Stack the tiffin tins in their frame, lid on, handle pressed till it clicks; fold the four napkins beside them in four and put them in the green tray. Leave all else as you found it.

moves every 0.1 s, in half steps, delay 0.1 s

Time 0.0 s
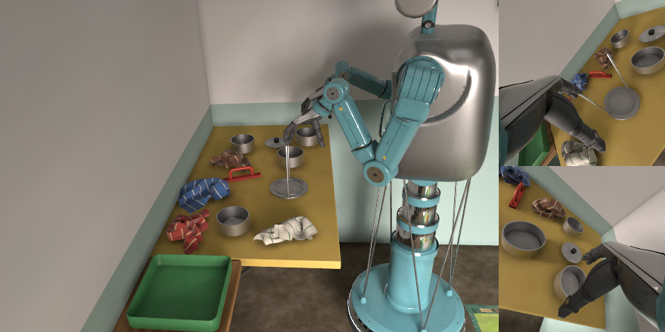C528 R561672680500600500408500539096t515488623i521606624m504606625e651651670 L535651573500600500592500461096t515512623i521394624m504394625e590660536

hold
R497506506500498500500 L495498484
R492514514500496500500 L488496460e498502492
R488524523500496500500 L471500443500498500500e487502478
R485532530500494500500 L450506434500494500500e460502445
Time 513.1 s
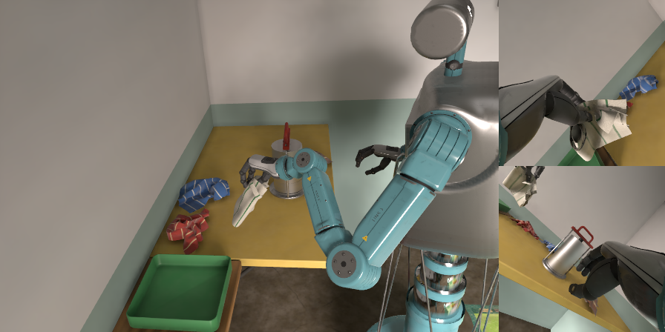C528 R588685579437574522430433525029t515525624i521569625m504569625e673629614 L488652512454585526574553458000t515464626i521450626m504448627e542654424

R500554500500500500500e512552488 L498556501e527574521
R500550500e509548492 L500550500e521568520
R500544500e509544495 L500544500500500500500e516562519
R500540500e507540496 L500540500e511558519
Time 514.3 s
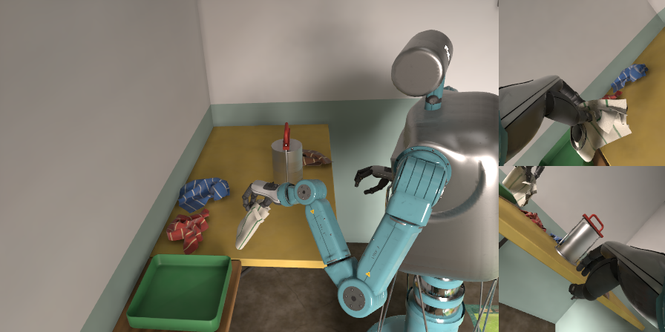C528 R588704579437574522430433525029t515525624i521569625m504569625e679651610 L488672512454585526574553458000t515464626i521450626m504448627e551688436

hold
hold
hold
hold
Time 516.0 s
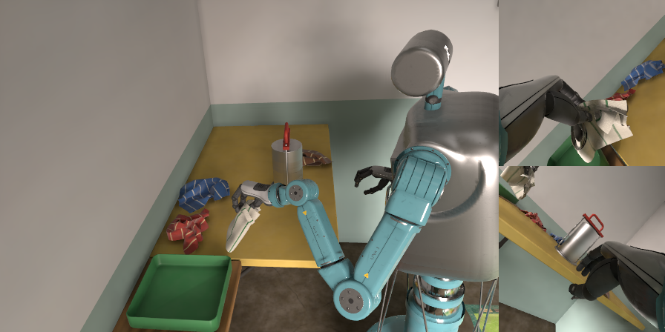C528 R588705579437574522430433525029t515525624i521569625m504569625e679651610 L479666503452584526575554462000t515464626i521450626m504448627e548685432

L443482450504496502500
L441490451504498502500
L439496452504500502500
L438500453504500502500
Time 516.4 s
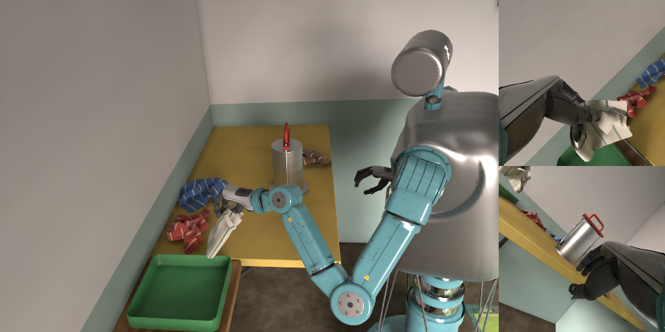C528 R588705579437574522430433525029t515525624i521569625m504569625e679651610 L466662493450582527575557465000t515464626i521450626m504448627e543681426

L436502454504502502500
L434502455505502504500
L435502457505502504500
L434502460504502502500t501485496m500505497
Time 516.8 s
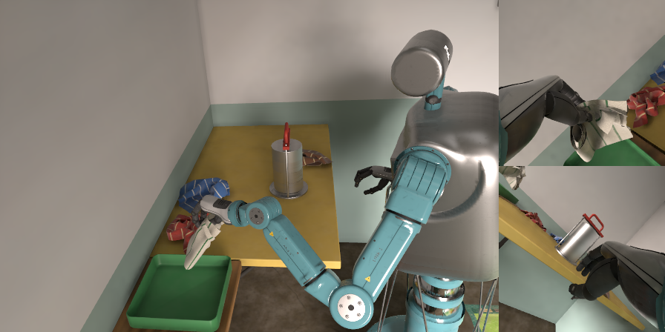C528 R588705579437574522430433525029t515525624i521569625m504569625e679651610 L452663484449581530573559466000t515464626i521450626m504448627e541676419

L434502463504502502500t501486496
L433506465505502504500t501485496
L437506472t501483495i499510496m500506497
L445508477502500503500t502482494
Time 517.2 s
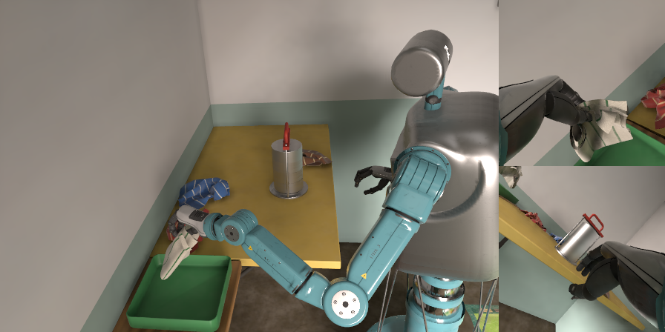C528 R588705579437574522430433525029t515525624i521569625m504569625e679651610 L438663476448579534572561467000t515464626i521449626m504448627e536670415

L452510482502498503500t502480493i499512495m500507496
L457516486t502482494i499510496m501506497
L458520488501500502500t501486496i499507498m501505498
L459524489500500504500i499507497
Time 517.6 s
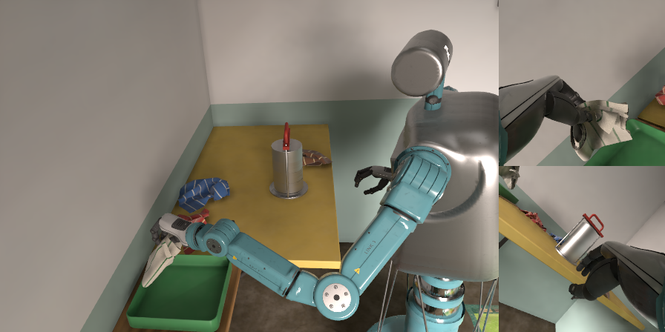C528 R588705579437574522430433525029t515525624i521569625m504569625e679651610 L427666473447577534571563468000t515464626i521449626m504448626e531666416

L463528489
L469534491501500502500m500505497
L482534492i499509497
L494534494
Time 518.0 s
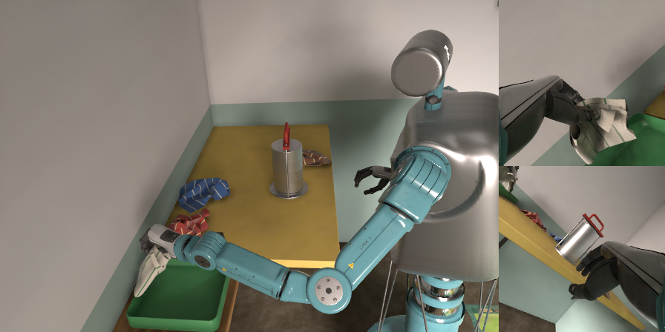C528 R588705579437574522430433525029t515525624i521569625m504569625e679651610 L420673471446576535570564468000t515463626i522448626m504448627e528664418

L502534496
L505532497
L506530499
L508532498
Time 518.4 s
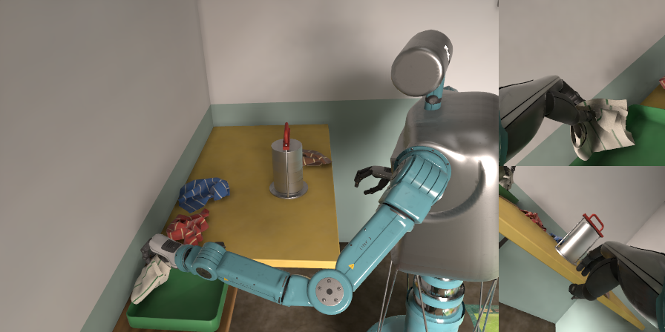C528 R588705579437574522430433525029t515525624i521569625m504569625e679651610 L420679470445576535569564468000t515463626i522449626m504448626e529665418

L512532497
L515532498499500498500
L518530499498500497500
L520528498498500497500
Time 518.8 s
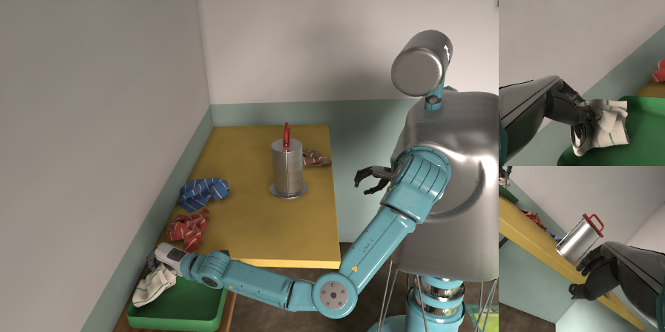C528 R588705579437574522430433525029t515525624i521569625m504569625e679651610 L423686469446577534570564468000t515463626i522449626m504448626e531667417

L521528497498500497500
L521526497498500497500
L520524498497498495500
L520522498494498494500
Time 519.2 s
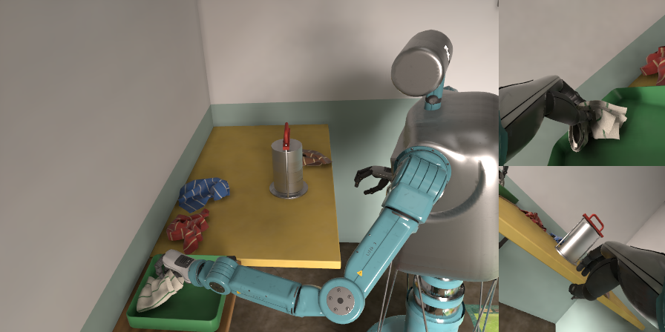C528 R588705579437574522430433525029t515525624i521569625m504569625e679651610 L428692468448579533572561467000t515463626i522449626m504448626e535669416

L521522497492498495500
L521520497492498495500
L520522498493496492500
L518518499494496494500
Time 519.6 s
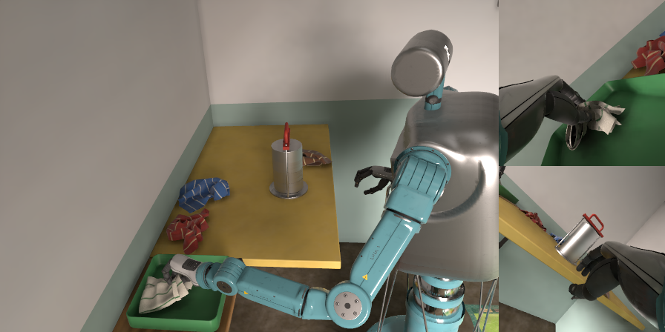C528 R588705579437574522430433525029t515525624i521569625m504569625e679651610 L432697468451582528575557465000t515463626i522449626m504448626e539673416

L518518499494498494500
L517516497494498494500
L515516498494498494500
L515512498495498496500
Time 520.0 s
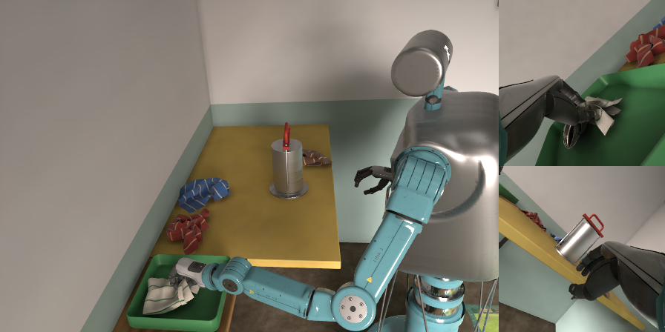C528 R588705579437574522430433525029t515525624i521569625m504569625e679651610 L436701467454586523578552464000t515463626i522449626m504448626e542676417

L512510497495498496500
L509508499496500498500
L504504500
hold
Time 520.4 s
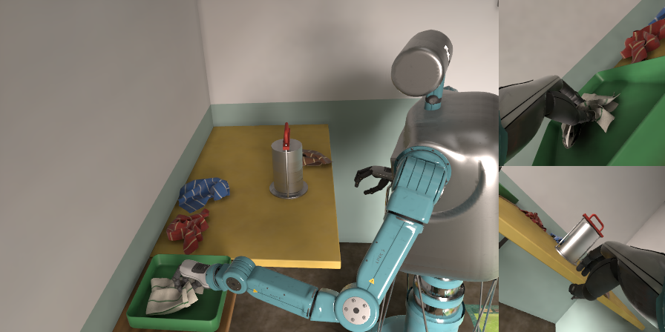C528 R588705579437574522430433525029t515525624i521569625m504569625e679651610 L438703467456587521579549463000t515463626i522449626m504448626e544677417

L500500500
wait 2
L504502500499498498500
L509504499
L514506501499496498500
